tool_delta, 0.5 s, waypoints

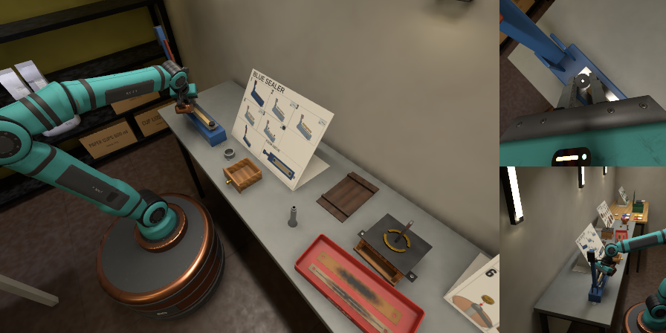R -337 609 994, -1 87 50, 100 -1 3, 24. Base. Camera 710, -7 74 67, 100 9 0

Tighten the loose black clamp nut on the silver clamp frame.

R501498500477501542476 B500500500
